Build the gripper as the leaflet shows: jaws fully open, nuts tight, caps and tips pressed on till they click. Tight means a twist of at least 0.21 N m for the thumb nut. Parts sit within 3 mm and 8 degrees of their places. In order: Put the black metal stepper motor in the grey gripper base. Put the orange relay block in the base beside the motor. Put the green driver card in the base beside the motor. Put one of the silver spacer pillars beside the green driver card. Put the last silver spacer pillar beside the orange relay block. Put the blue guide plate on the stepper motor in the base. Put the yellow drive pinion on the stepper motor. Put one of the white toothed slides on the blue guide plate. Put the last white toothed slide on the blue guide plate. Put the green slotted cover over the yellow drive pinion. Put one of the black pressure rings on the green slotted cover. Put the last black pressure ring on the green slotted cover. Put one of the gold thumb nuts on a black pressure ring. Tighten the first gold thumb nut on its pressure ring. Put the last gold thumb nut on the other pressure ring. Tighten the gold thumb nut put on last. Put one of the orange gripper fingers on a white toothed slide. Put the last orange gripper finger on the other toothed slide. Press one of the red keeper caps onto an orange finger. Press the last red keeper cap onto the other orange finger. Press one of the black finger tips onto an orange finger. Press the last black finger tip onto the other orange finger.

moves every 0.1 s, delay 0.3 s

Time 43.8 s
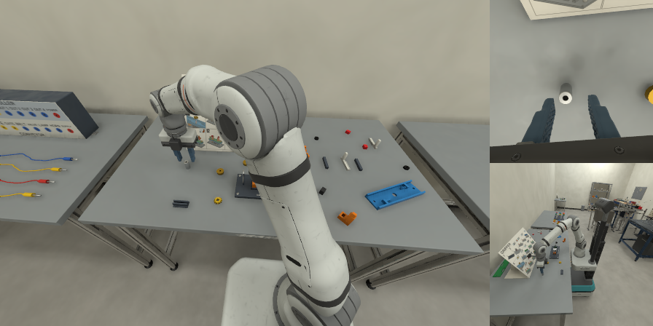C547 R447620369500600500600500492039e505531303

R501507500
R501514501
R501517501500500499500
R500516500
R500511499
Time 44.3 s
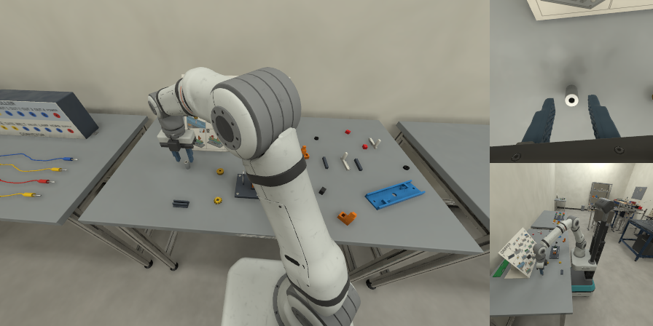C547 R447623369499600500600501492039e505532304

R500507500
hold
R500501500
R500500500500500500468
R500500500
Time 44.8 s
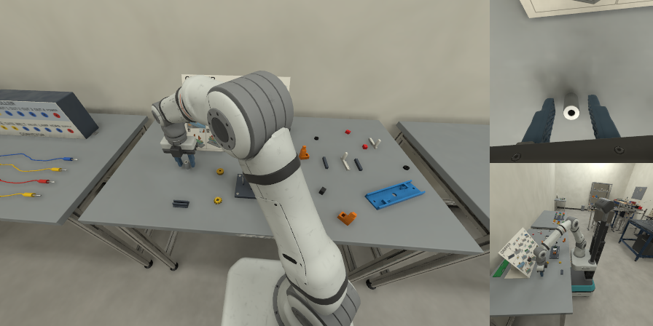C547 R447628369500600500600500492039e503533305

hold
hold
hold
hold
hold
hold
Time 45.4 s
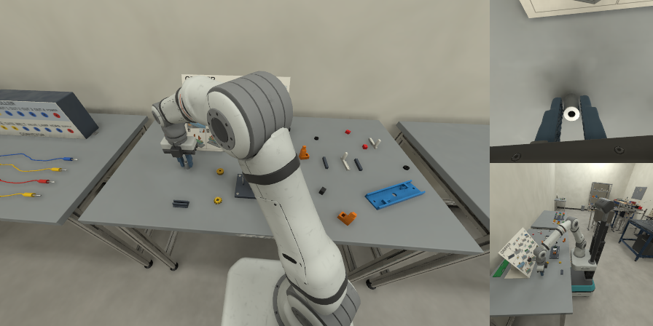C547 R447628369500600500600500492017e503533305

R501499499
R508496497
R516491494500498500500
R525486490500495500500
R531483488500492500500
R537480486500490500500
R541478484500489500500
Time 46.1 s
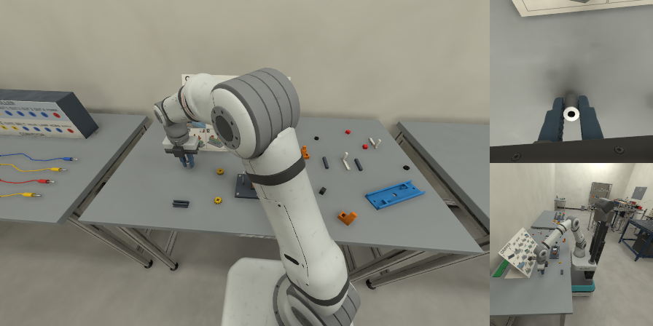C547 R451626367500600500600500494016e508529301

R542477483499488500500
R542477484499487499500
R542478484500486499500
R542478483500487499500
R541479484500488499500
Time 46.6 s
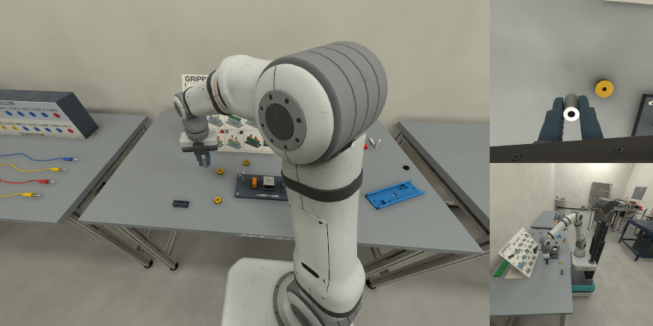C547 R474614358499600500599501517016e524520288

R538481486499489499500
R533484487499491500500
R528489489500493500500
R521496492500495499500
R515502495
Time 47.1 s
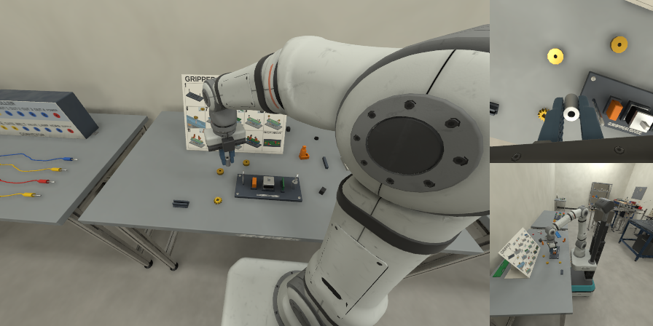C547 R493604351499600500593501536016e537515272

R507503498
R502501499500499500500
R500500500
R500500500500500500500
hold
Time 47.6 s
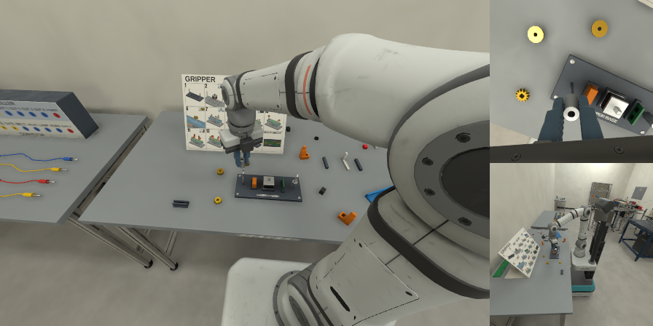C547 R501603347499600500591500542016e540515268

R501502498
R502503497
R502504496
R502504496
R501503497
R500503499
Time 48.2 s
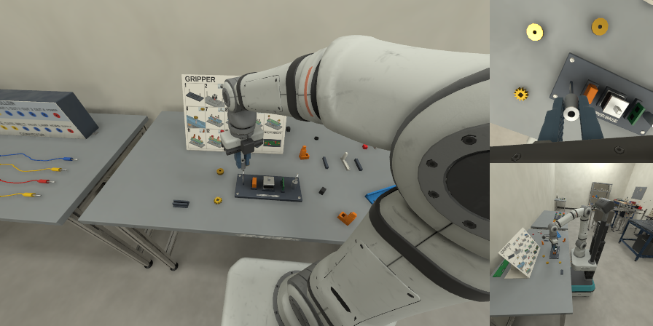C547 R501604346499600500591500542016e540515267

R500503500
R500504500
R500510500
R500515500
R500511500
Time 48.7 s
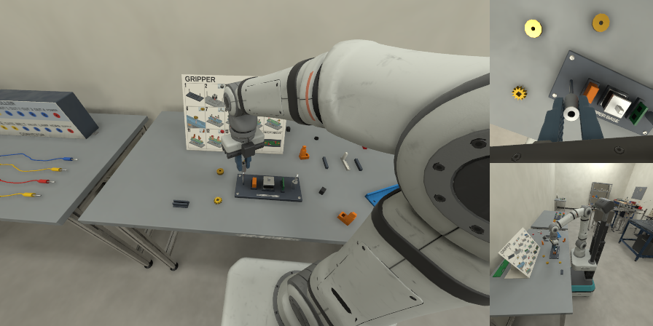C547 R502606345499600500591500542016e540515267

hold
hold
hold
R500509500
R500518500
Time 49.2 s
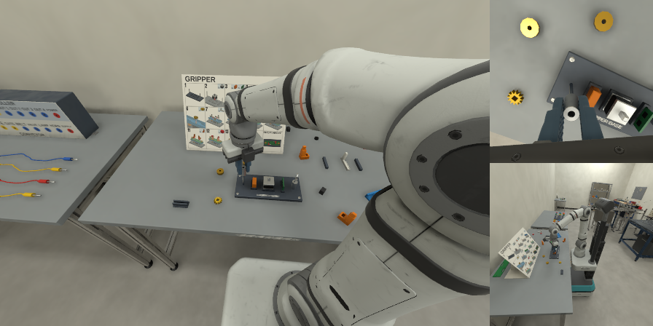C547 R502611345499600500591500542016e539515269

R500523501500500501500
R500522500
R500521500
R499520500
R500515500
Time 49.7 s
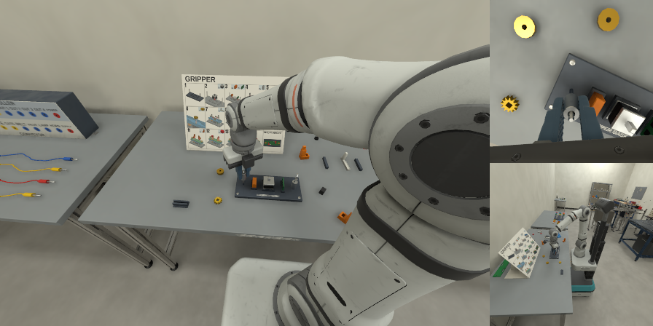C547 R502619346499600500591501542016e538515272

R500507500
R500502500
hold
hold
R500501500500500500510
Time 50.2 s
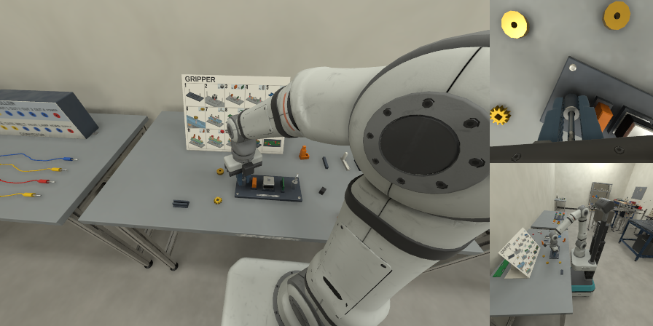C547 R502625346499600500591501542016e536516275

R500501500500500500509
hold
R500501500
R500493500
R500480500
R502466500500499500540
R505456499500498500540
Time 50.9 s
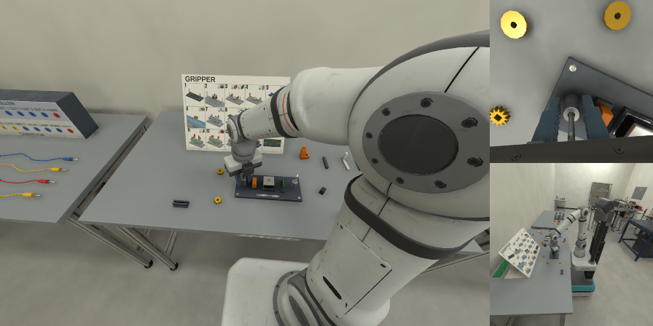C547 R502626345499600500591501542025e536516275

R515457499500495500540
R532465498500490499540
R546480497500486499538
R553496496500485500500
R555506496499484499500
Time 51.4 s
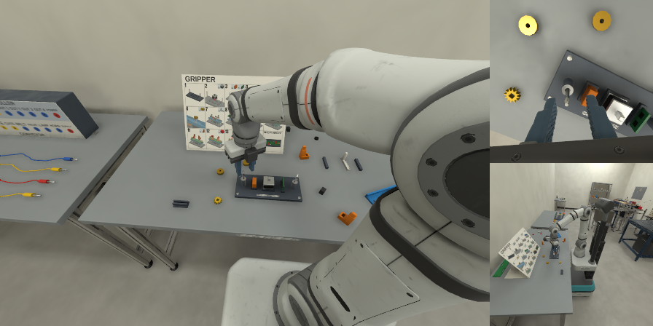C547 R506607345498600501588501547044e542515264

R556509496500483499500
R556510496500482499500
R557510496500481499500
R557510497500481499500
R557510496500481499500
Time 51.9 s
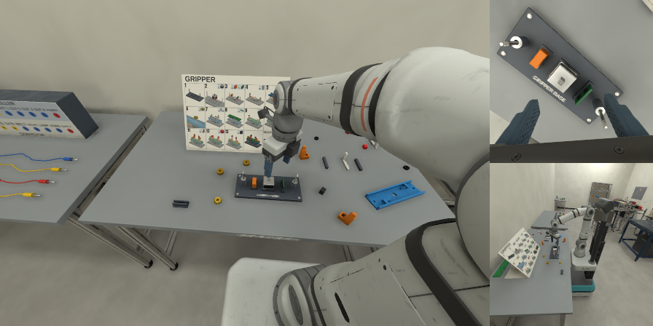C547 R534606343498600501571501571078e543515255

R556510496500481498500
R556510497500481498500
R557510497500480499500
R557511496500480499500
R557511496500481499500
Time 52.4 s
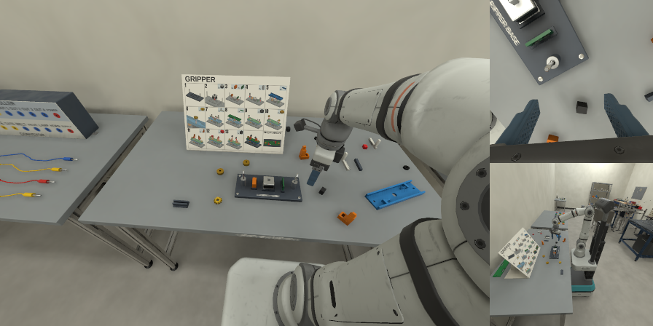C547 R564611341499600501542500591078e541515259

R556510496500481499500
R557510497500481499500
R557510497500482499500
R556510496500483499500
R555510496500484499500
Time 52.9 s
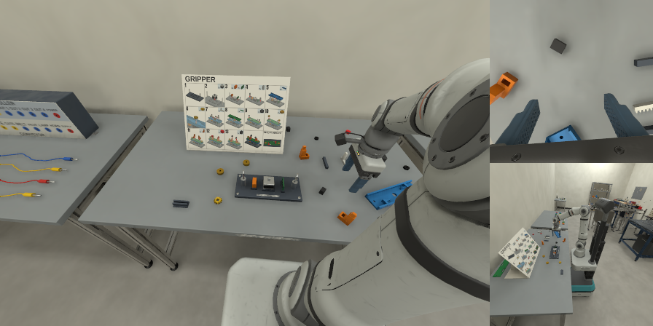C547 R593616338498600501508499600078e548515271

R551509497500486499500
R545509498500488499500
R537507498500490499500
R529506498500492499500
R519504498500495499500
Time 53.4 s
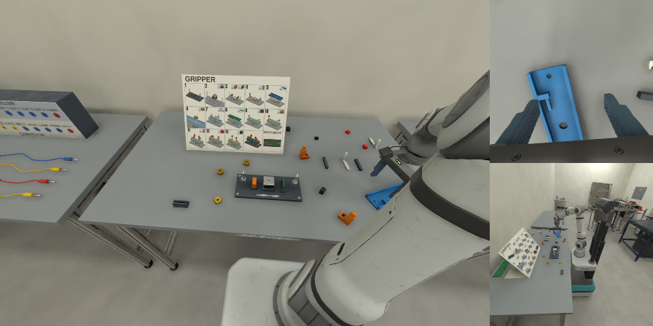C547 R622620336498600501480499598078e563519281

R509502499
hold
hold
hold
R500505498500501500500
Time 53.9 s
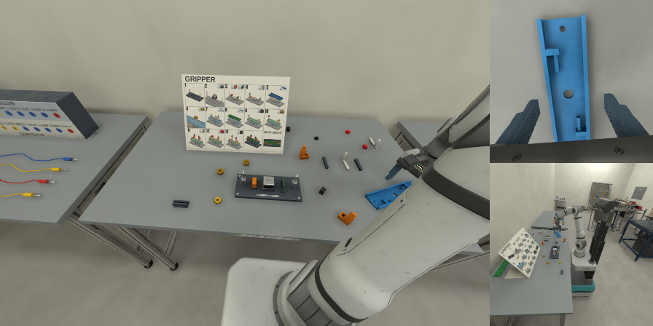C547 R633623335499600501470499595078e568521284

R500512496
R500517497
R500519499
R500515500
R500509500
